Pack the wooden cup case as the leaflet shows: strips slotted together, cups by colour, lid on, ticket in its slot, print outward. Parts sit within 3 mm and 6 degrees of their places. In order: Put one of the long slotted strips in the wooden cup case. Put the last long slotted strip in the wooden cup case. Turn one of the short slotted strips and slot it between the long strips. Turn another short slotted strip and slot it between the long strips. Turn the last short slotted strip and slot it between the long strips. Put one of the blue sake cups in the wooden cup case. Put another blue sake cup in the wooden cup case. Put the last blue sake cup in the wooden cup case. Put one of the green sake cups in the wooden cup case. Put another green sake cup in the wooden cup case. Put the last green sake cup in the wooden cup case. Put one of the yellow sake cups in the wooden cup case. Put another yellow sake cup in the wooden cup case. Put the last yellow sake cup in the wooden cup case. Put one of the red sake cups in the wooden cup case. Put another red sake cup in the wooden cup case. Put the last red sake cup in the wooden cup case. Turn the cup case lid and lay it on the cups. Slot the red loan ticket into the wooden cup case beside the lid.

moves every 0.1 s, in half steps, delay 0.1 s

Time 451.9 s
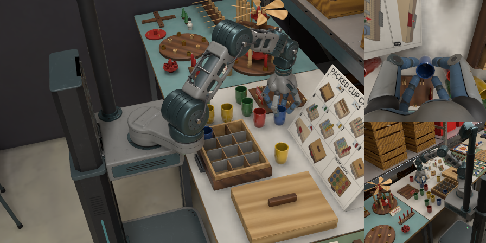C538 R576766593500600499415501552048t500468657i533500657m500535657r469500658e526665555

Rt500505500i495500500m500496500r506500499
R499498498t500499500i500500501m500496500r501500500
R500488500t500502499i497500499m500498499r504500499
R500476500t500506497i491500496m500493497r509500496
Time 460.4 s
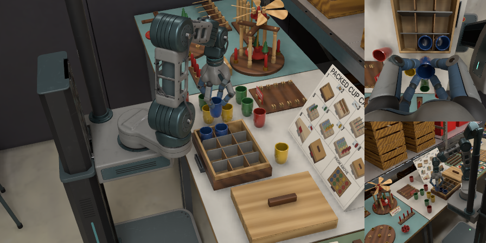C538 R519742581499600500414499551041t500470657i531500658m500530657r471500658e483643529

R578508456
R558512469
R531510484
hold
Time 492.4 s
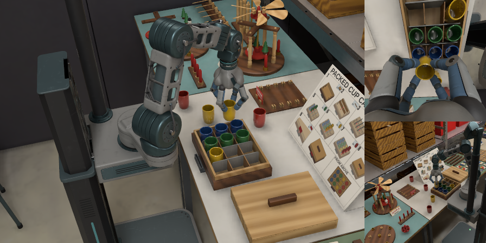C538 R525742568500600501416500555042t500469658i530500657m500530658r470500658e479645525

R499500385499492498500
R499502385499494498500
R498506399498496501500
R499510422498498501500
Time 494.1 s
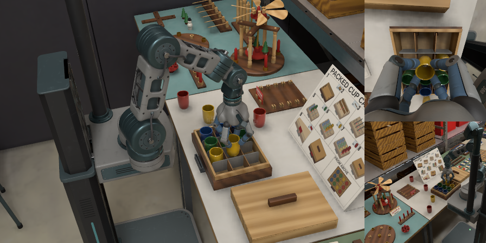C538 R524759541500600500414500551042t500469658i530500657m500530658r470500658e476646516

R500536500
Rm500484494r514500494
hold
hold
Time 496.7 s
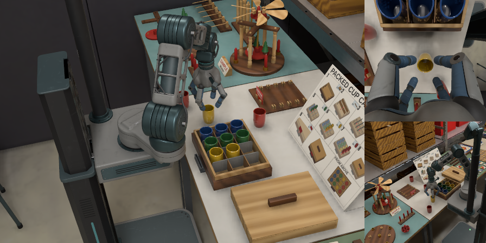C538 R506757603500600500414500551064t500459658i541500657m500541658r459500658e484652547

R502518499t500506500i496500500m500495500r505500500
R502536499499500498500
R502542499t500506500i496500500m500495500r505500500
R500534500t500506500i496500500m500495500r505500500
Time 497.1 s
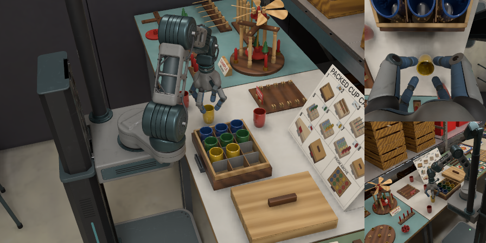C538 R507763603500600499414501551054t500464658i538500657m500537658r463500658e485654550

R499518498t500506500i496500500m500495500r505500500
Rt500506500i496500500m500495500r505500500
R500500500t500506500i496500500m500495500r505500500
R500498500t500501500i496500501m500498500r505500500
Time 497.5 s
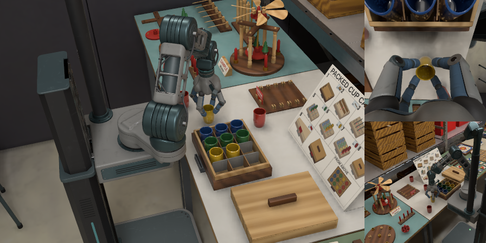C538 R507766602500600500414501551043t500471658i533500657m500533658r468500658e486654551

R500488500i496500501m500500499r501500500
R500474500t500500499i495500500m500500499
R500450500t500504499i497500499m500495499r504500499
R503430497t500508497i493500496m500490497r510500496
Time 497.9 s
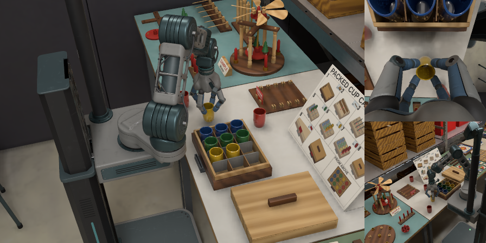C538 R507758602500600500414501551043t500471658i531500658m500533658r468500658e485652548

R510416484t500511496i488500495m500485495r516500494
R520416465t500511496i486500494m500484494r517500493
R533438437r516500494
R545464417
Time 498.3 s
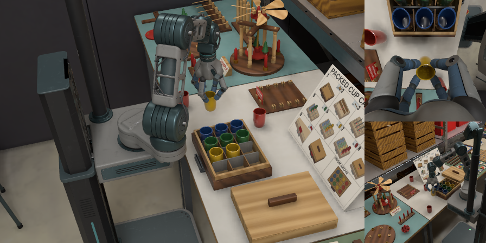C538 R512743593500600500414500551041t500472657i530500657m500532657r470500658e482647537

R552486408
R554496406
R554500406
R553498405500500500500
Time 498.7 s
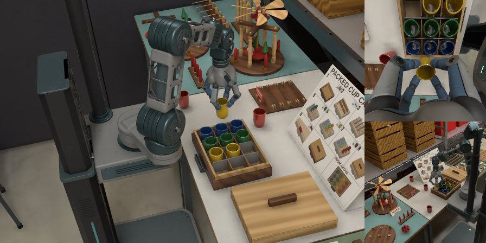C538 R523742573500600500414500551041t500472657i530500657m500532657r470500658e480645526

R553500405
R553500405
R552502408
R549502413
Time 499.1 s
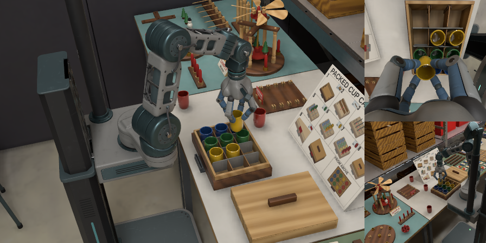C538 R533743556500600500414500551041t500472657i530500657m500532657r470500658e479644520

R539508429
R529510448
R515508471
hold
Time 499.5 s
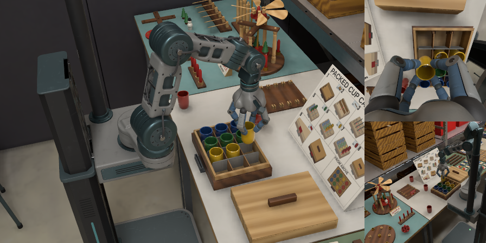C538 R539744544500600500414500551041t500472657i530500657m500532657r470500658e481645517

hold
hold
hold
R501522502501502504500
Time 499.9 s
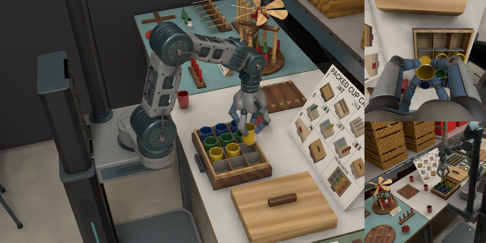C538 R539744544500600500414500551041t500472657i530500657m500532657r470500658e481645517

R504548502502502506500e531520508
R504572499e536526511
R502576499501500502500
R497566500
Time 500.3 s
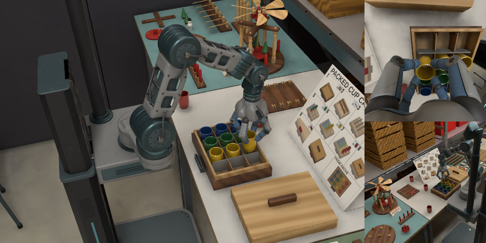C538 R539757544497600501414497552041t500472657i530500657m500532657r470500658e488649520

R500548500
R499524498
R500506500i487501495m499485495r516501494
Ri487501495m499485495r516501494
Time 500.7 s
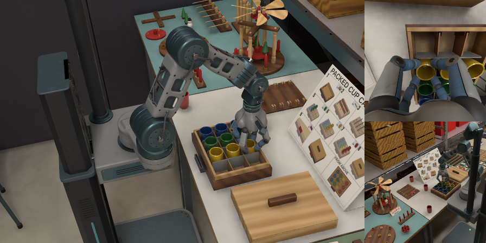C538 R539763545497600501414497552043t500471658i531500657m500533657r469500658e492651521

Ri487501495m499485495r515501494
Ri487501495m499485495r515501494
Rt500505498i493500497m499492497r508500497
R500500500t500501500i501500500m500500499r501500500
Rt500498500i502500500m500502500r498500500
Rt500496500i504500500m500504500r496500500
R500486500t500488500i510500500m500510500r490500500
R500462500t500487500i511500500m500511500r488500500
R514446517500504500500t500491500i507500500m500506500r492500500
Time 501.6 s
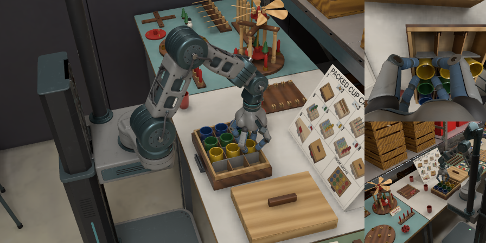C538 R540758545497600501415497552064t500459658i540500657m500542658r459500658e490650521

R535446544500512500500t500497500m500501500r497500500
R550462565499520498500
R552482566499530498500t500501500
R546496560499536498500
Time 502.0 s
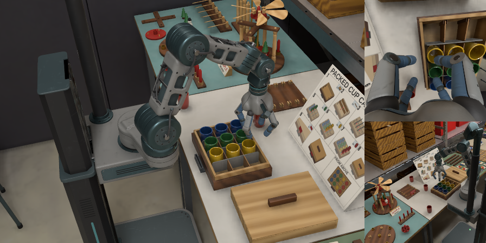C538 R548752556498600501422498563065t500458658i542500657m500542658r458500658e494650525

R544500554497538497500
R543500553497538497500e536520535
R540500553499538496500e531520534
R540500550500538497500e533522532
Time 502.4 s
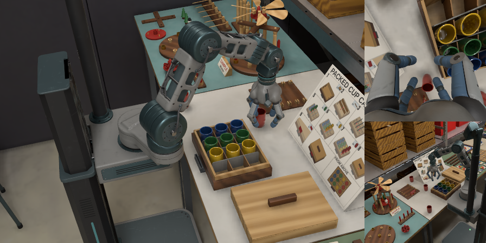C538 R557752567500600500443500582064t500459658i542500657m500542658r458500658e502654533

R543500553500538497500e531520534
R543500553500538497500e534520537
R540500553500538494500e531516539
R540500553500536494500
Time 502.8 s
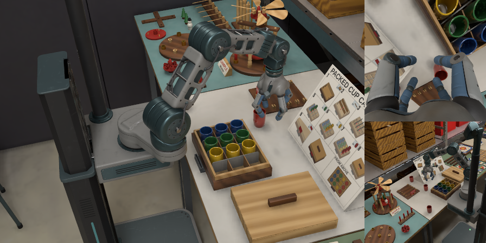C538 R566752578502600499468501595064t500459658i542500657m500542658r458500658e510658541

R541500551502536496500
R545500549503538497500
R546500547503538497500
R545500546503538497500
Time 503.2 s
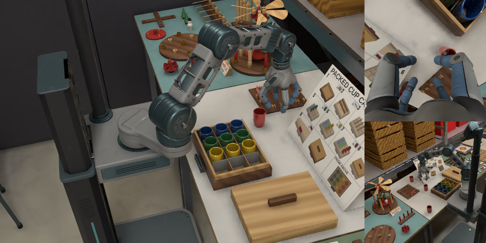C538 R576752589504600500498500600064t500459658i542500657m500542658r458500658e517663549

R546500545503538497500
R549500542503536497500
R552500539505536496500
R555500537506538498500
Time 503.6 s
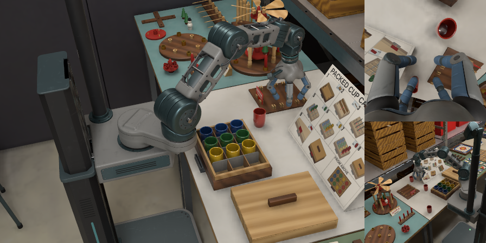C538 R585752597505600501521498598064t500459658i542500657m500542658r458500658e524668557

R557500533506538498500
R559502529504538499500
R562500526503538497500
R575502520499536496500
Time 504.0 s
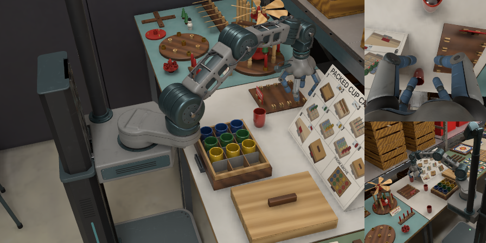C538 R598752603506600502548495588064t500459658i542500657m500542658r458500658e533675564

R591504514495530494500
R583516508495522494500e546576566
R558532503495512494500
R533534495496504495500
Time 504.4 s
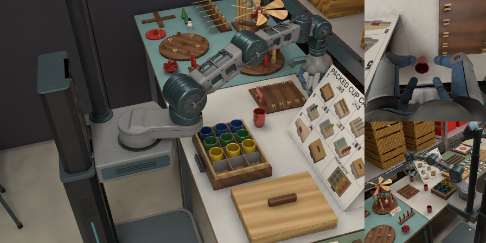C538 R614755605509600498562496578064t500459658i541500657m500542658r458500658e542689577

hold
R504504499
hold
hold
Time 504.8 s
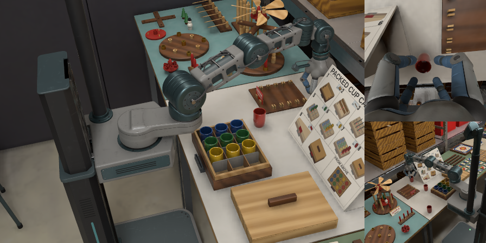C538 R615757605510599497562496578064t500459658i541500657m500542658r458500658e543691579

R505522496t500505500i496500500m500495500r506500500
R506538492
R509544492t500505500i496500500m500495500r506500500
R509532495t500506500i496500500m500495500r506500500
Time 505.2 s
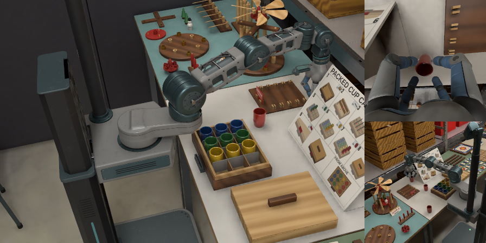C538 R617764603510599497562496578055t500463658i538500657m500537657r463500658e544694578

R506518498t500505500i496500500m500495500r506500500
Rt500505500i496500500m500495500r506500500
Rt500505500i496500500m500495500r506500500
R498498501t500506500i496500500m500495500r506500499
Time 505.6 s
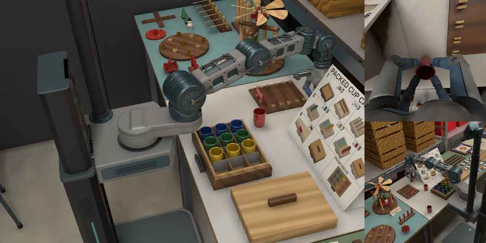C538 R617766603510599497562496579043t500470658i534500657m500532658r469500658e545695578

R497490503t500501500i501500500m500498500r501500499
R493476504t500504498i495500498m500495498r507500497
R488450508503498500500t500507496i489500496m500489495r512500495
R482428510507498502500t500510496i485500495m500485494r516500494e493472480
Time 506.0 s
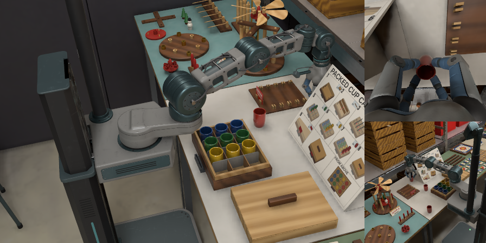C538 R616759604510599499561495579041t500471657i533500657m500531657r471500657e543692577

R475412511508500503500e489466475
R464410510508500503500r514500495e484454469
R439430502505498503500e460424453
R412460486
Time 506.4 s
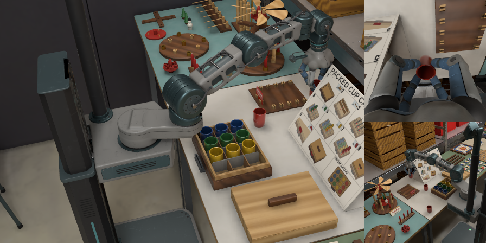C538 R608744606509600503561493579040t500471657i532500657m500531657r471500657e539681570

R398484467501496502500
R398496455500496500500
R405500445497496500500
R410500435494496500500
